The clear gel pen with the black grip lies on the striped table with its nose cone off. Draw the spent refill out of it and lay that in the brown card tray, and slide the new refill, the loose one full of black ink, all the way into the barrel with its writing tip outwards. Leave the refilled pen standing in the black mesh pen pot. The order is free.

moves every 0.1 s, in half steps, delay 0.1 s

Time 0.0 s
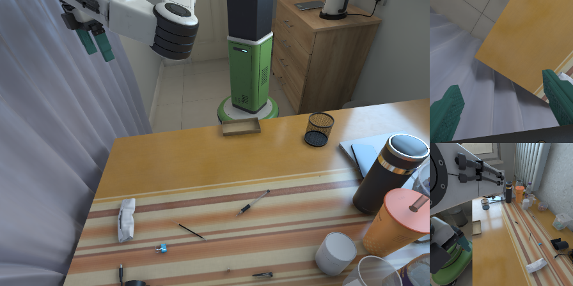C544 R406562417500600500577500436094e472539382

hold
R507506493
R522516484498502502495
R539530469497502504500e569520512
R556542454497504505493e607506524
R568552444495504505500e632500535
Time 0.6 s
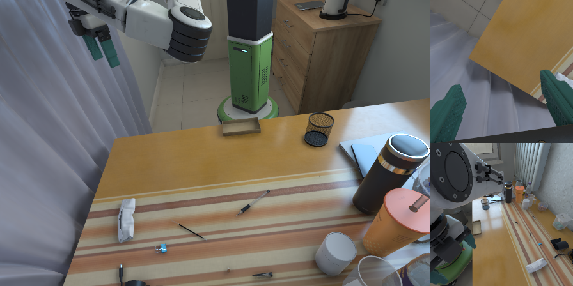C544 R412566412498600499576501435086e479541383

R573556439495506505496e631504547
R575558440495506505500e627508556
R576558438495504505497e616506564
R576558438495504505500e605508568
R576558438495506505496e592526572
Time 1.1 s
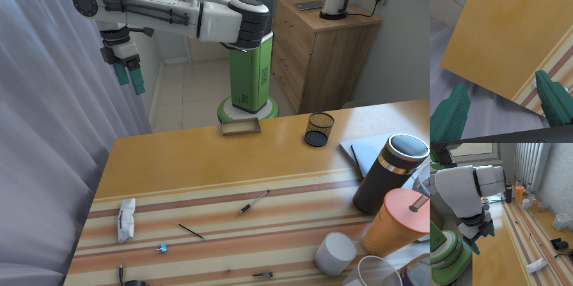C544 R431581396493600494573501432079e512543396

R576558438493506505500e579542573
R573556439493504505497e569542573
R573558439495504505500e557538571
R576558438495504505496e548536567
R576558438493506505500e540532563
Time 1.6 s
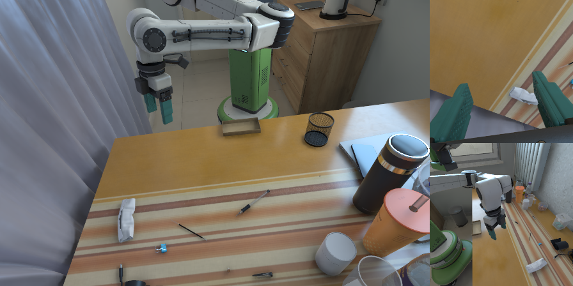C544 R451597380488599490570502428068e532552415

R573558439493506505497e531532557
R573558439495504505500e523530549
R573558439495504505496e516530542
R576558438495506505500e511528535
R575558440493506505497e505528527
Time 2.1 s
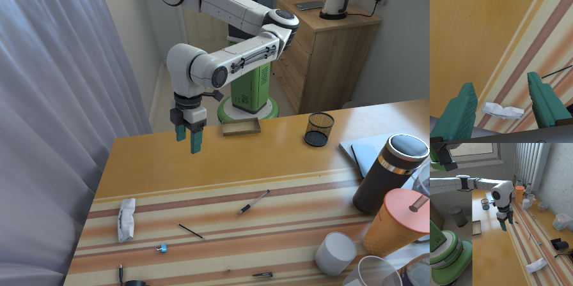C544 R470612364482598486566501425061e539560429

R575558440493504505500e500526520
R573556439494504507496e495526513
R574556437494506507500e491526504
R573558439493506505497e486526497
R571556441493504505500e482522488
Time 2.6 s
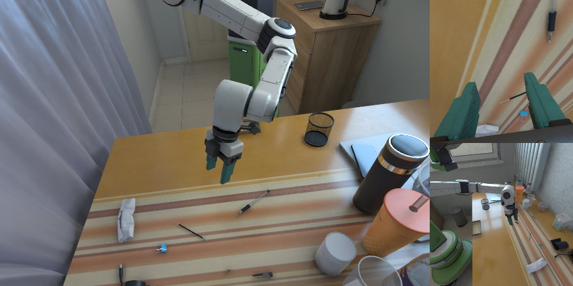C544 R490628348476596483562501422051e539567433

R564552444495504505500
R554542454495504503500
R540530465496502501500
R523516478
hold
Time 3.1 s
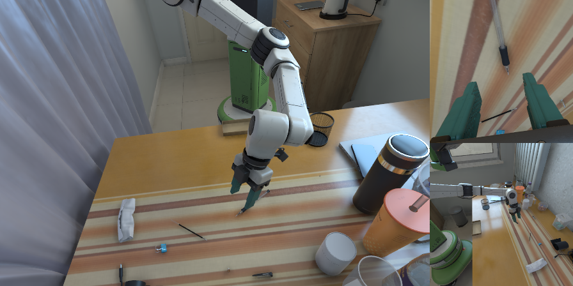C544 R505639336473594480560500420051e534572429

hold
hold
R498500500500500500489
R493508493
R484518487500500502471
R477528481
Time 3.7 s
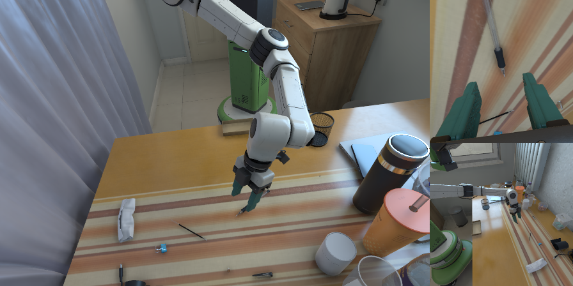C544 R505640335473594480560500420051e532573428

R474534478498500500476
R478534479
R484530487
R491524492
R495518497
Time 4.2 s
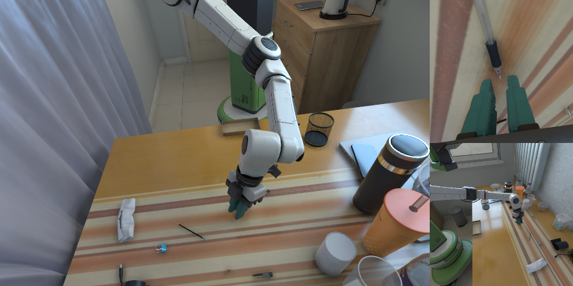C544 R499649330472594479560500420018e526576422

R496510497
hold
hold
hold
R502500502
R502500502502498500483
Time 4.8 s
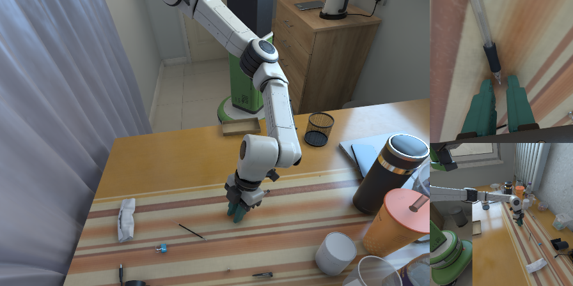C544 R498651330473594479560500420018e525577422

hold
R500498500500500500500
hold
hold
hold
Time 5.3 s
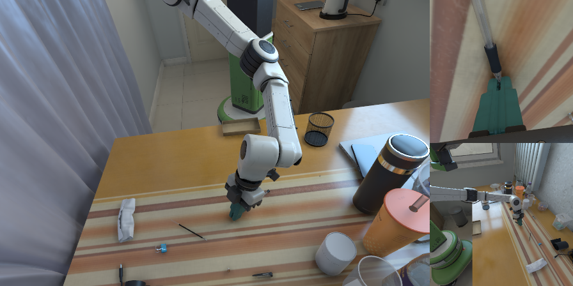C544 R499651330473594479560500420002e525577422

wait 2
R500488508497490505500
R503478515492478511500e532506545
R506474522487470512500e538514565
R507474526487468514500
R506476530485468513500
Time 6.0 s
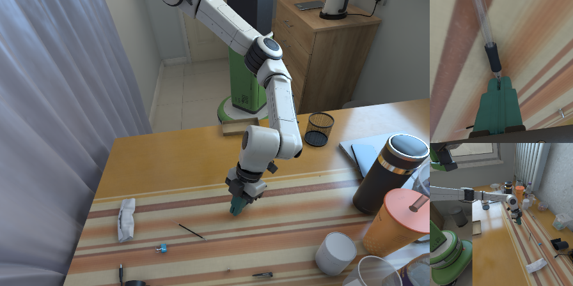C544 R499648333471591471570499429002e530579430

R508476532485468511500
R509478535485468511500
R511478537484468511500
R512478539482468509500
R512478541482468509500e499528586
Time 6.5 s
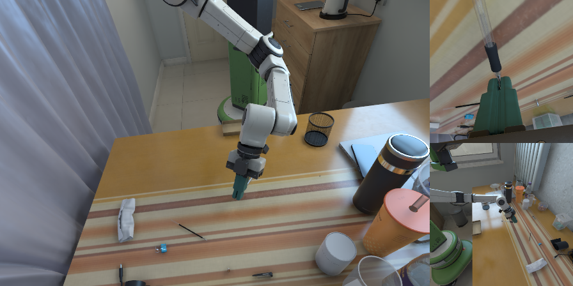C544 R502642341473582450588500452002e534587451

R511478545482468507500
R511478547482468507500
R510480551483468505500
R512482553481468504500
R510478553479470504500
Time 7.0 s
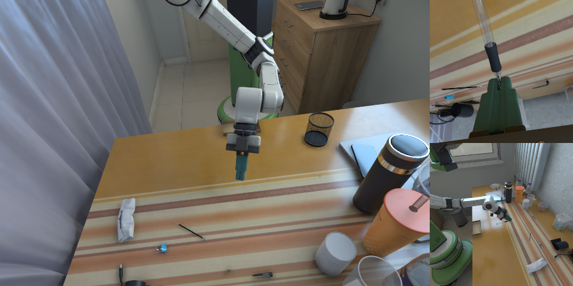C544 R505636353486571431598500480002e530596475

R509474549475474503500
R505464538471482502500e466512579
R502454523467490500500e494488560
R502442500469496500500e521474529
R500436478477500502500e526482495
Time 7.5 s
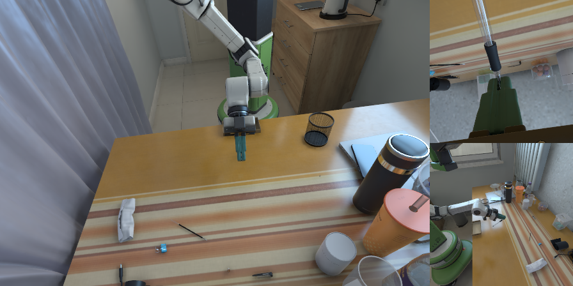C544 R506627364500552414600500500002e520602496

R499448453494502501500e522496451
R499468434510500500500e519502416
R501496427523500498500e522498392
R500520429531500498500e523488384
R501538437537500499500e515486387
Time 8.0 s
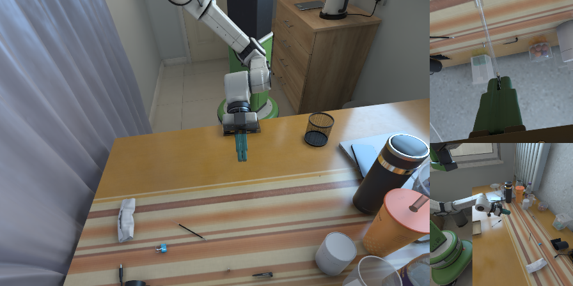C544 R506617351500551414600500500002e527599482

R500550447539498500500e507484395
R499562457539498500500
R499566465539500500500
R500568471536500501500
R500570478537500499500
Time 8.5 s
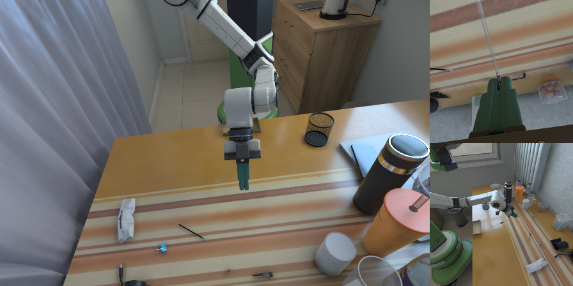C544 R506631338500577436600500500002e529594455

R499572484537500499500
R500564488535500501500
R500550492526500501500
R502534492516500499500
R500518488e494486470
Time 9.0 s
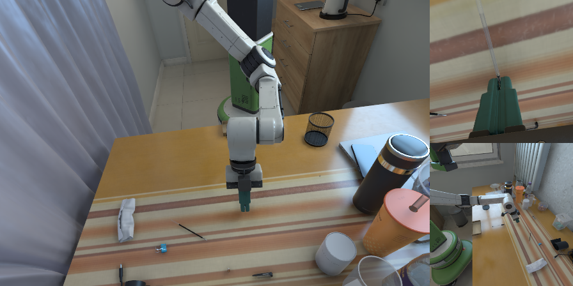C544 R506648333499593462600501500002e526589436

R500504478
R500498469
R499498465
R500498459498500500500
R501498455
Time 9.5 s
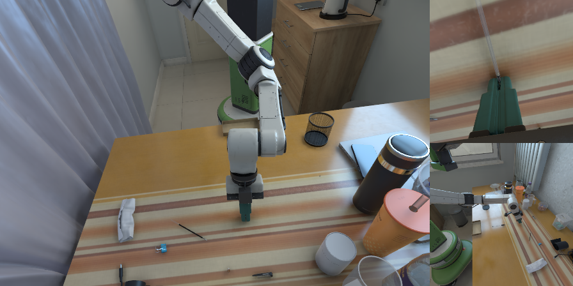C544 R506651327500594465600500500002e523585428

R500498459496500499500
R498498469
R499498484
hold
hold
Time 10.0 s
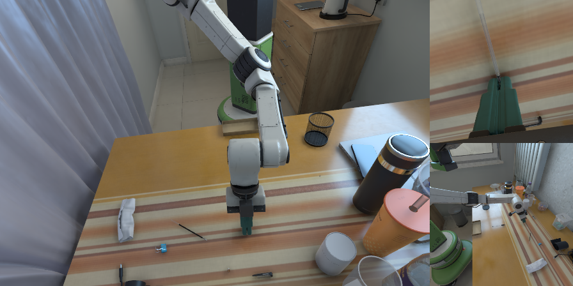C544 R506650318500593464600500500002e519582421

R499484504
R499466514
R497450536500508502500
R494450558500520502500
R491466576500530502500e545510570
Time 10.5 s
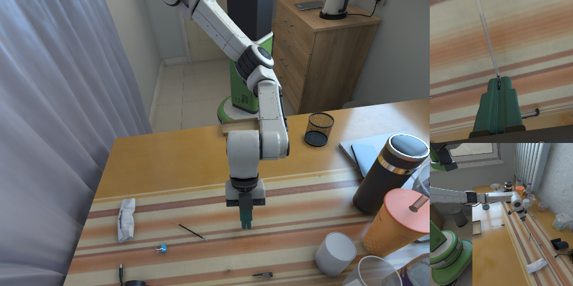C544 R506644322499593463600500498002e523582424

R489484585500534502500e539514577
R488494591500538502500
R487496593500540502500
R487498593500540502500
R488496591500538502500
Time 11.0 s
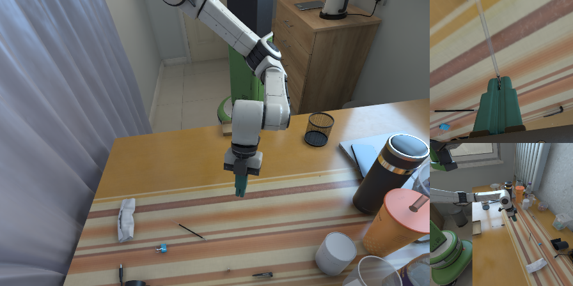C544 R503639343487592464595501468002e532586445

R488496591500538502500e519506577
R489496594500540502500
R489498594500540502500
R489496594500540502500
R489496594500540502500
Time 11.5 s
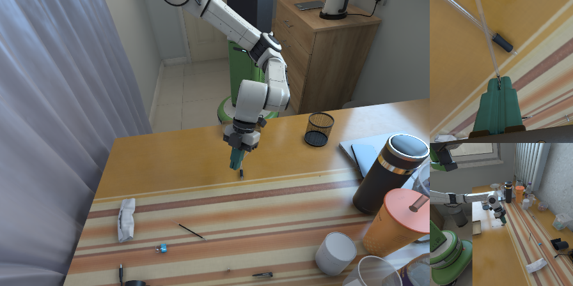C544 R500638367475592469579501438002e536589465

R489496594500540502500
R489498594500538502500
R489496594500538502500
R491496594500540502500
R491496594500540502500
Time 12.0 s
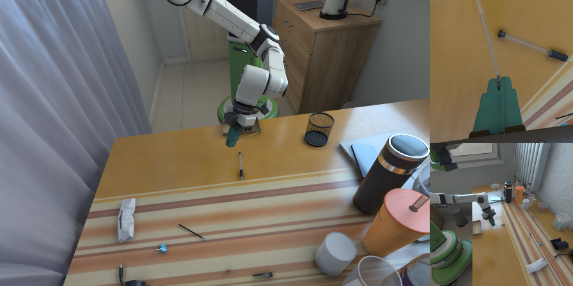C544 R498637391465591478553500415002e538587484

R491496594500540502500
R489496594500540502500
R492496592500538502500
R492496588500536502500
R494498570502528502500
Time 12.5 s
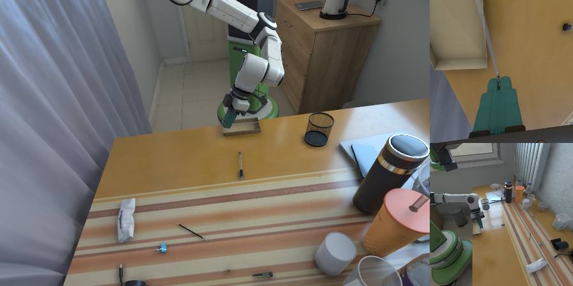C544 R495636416458591491521500402002e538581501

R494498548502520502500
R497498524
hold
hold
hold
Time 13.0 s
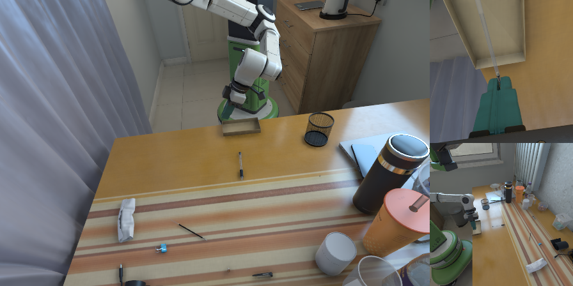C544 R494636427456590498506500400002e538577508

R500514500
R500528500
R500538500
R500542500
R500538498
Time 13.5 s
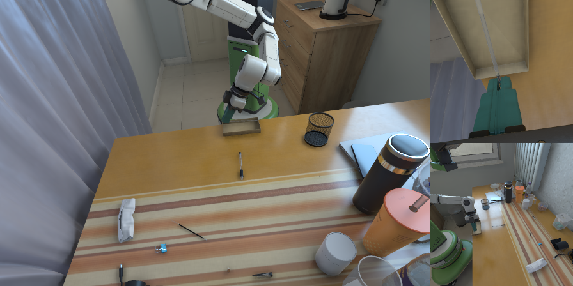C544 R494642427456590498506500400002e536579508

R500530500500500498512
R500516500
R500506500
hold
hold
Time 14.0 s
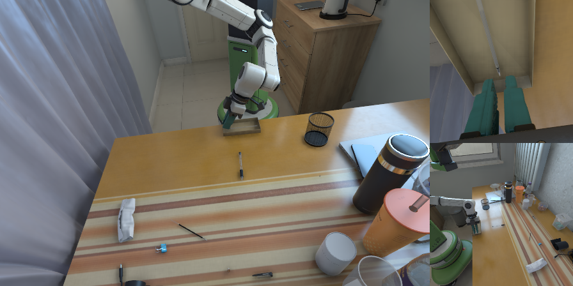C544 R494647427457590498506500400014e535581508

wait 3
R499482496500500500503
R496464487498502500506
R492446470498502498500
R487442453499504494508
R482460429496510487500
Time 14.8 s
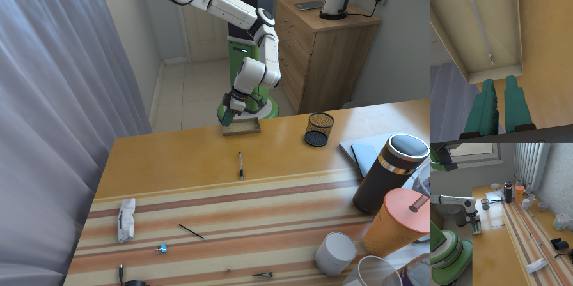C544 R493641424458591497505500400014e538579505

R477488410496514481500
R474504399494516478500
R474506397494516478504
R476506397494516478500
R476508397493514476500
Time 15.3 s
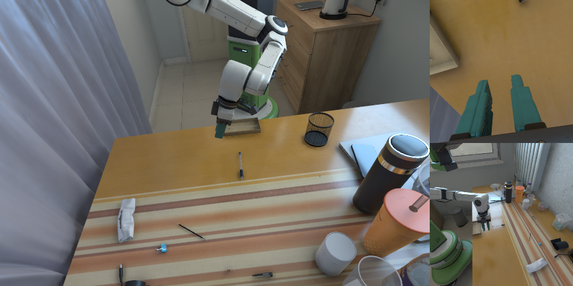C544 R488636401472596499493496400026e544579474

R476508397493514476500
R476508397493516476503
R476508397495516476500
R476506397495516476500
R476506395492516478500
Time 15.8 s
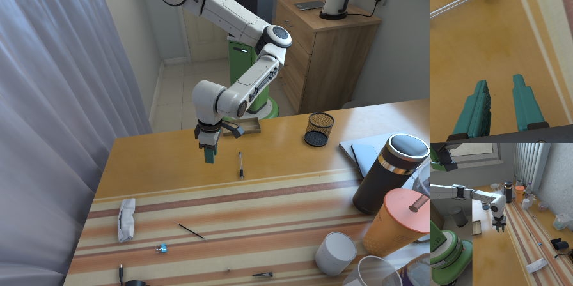C544 R481639374492600496478495403029e538575440

R478506396492516478504
R478506398493516476500
R478504396493516476500
R478506396493516476500
R478504396493516476503
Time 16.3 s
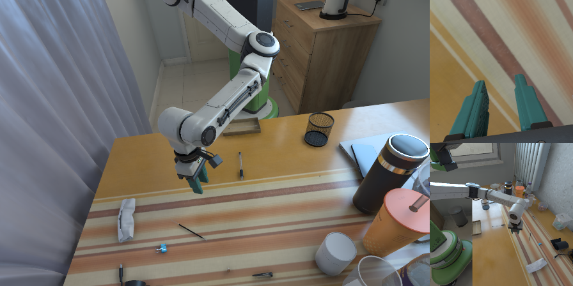C544 R474640347512599491463496407033e522569413

R479504402494516478500e415472428
R481504411494514480500e419474439
R487502432495510485500
R493502454496506489500
R501498476497504495500
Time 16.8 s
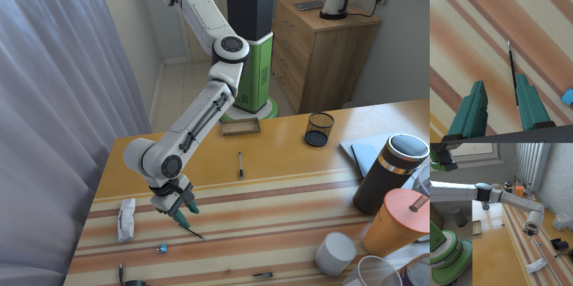C544 R468642323528595484451500413036e501563395

hold
hold
hold
R502516500500500500489
R500530500500500500479
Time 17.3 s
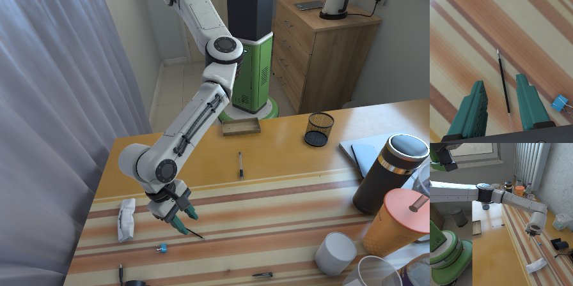C544 R468641320529594483450500414036e498563394

R498540500
R498538500
R500532500
R500522500
R502510500
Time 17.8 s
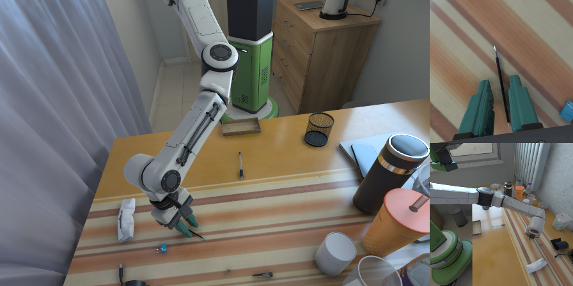C544 R468651320529594483450500414017e495567395

hold
R500504502500500500485
hold
hold
hold
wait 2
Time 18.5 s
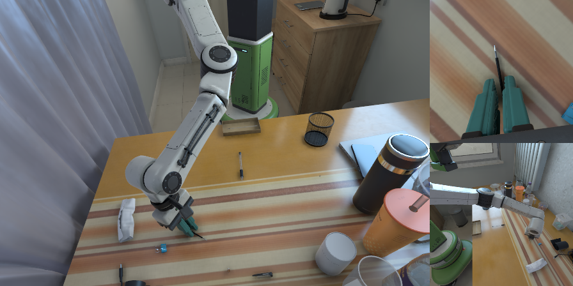C544 R468651320529594483450500414006e494568395

R500504500
hold
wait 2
R505490505
R514474513500502500500
R533460527500504500500
